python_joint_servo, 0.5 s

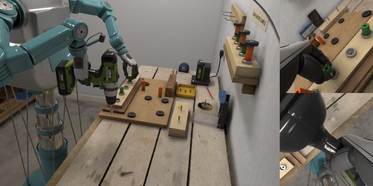R joints 54 57 -50 128 84 -99 148, 346 -182 257, -8 73 -68, 7 -67 -74, 0, tips 15 58 109, 21 44 88, 5 37 78. L joints 65 71 -104 120 20 -35 73, 391 264 90, 1 -11 -99, -97 26 -3, 12, tips 15 -34 124, 21 -60 125, 4 -62 124. Torso joints 447. Base. Camera 748 -1034 648, -20 88 -44, 97 24 3
right.servo_j([0.949, 0.991, -0.871, 2.242, 1.469, -1.721, 2.577])
right.gripper.move(0.000)
right.move_thumb(0.015, 0.058, 0.109)
right.move_index(0.021, 0.044, 0.088)
right.move_middle(0.005, 0.037, 0.078)
left.servo_j([1.136, 1.235, -1.808, 2.089, 0.344, -0.606, 1.272])
left.gripper.move(0.012)
left.move_thumb(0.015, -0.034, 0.124)
left.move_index(0.021, -0.060, 0.125)
left.move_middle(0.004, -0.062, 0.124)
torso.move(0.447)
base.move(0.000, 0.000, 0.000)

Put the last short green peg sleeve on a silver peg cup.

right.servo_j([0.961, 0.991, -0.873, 2.260, 1.457, -1.737, 2.593])
right.move_thumb(0.020, 0.090, 0.080)
right.move_index(0.019, 0.033, 0.075)
right.move_middle(0.006, 0.035, 0.069)
left.servo_j([1.134, 1.237, -1.808, 2.091, 0.340, -0.605, 1.274])
left.gripper.move(0.014)
left.move_thumb(0.015, -0.033, 0.124)
left.move_index(0.021, -0.062, 0.125)
left.move_middle(0.004, -0.063, 0.124)
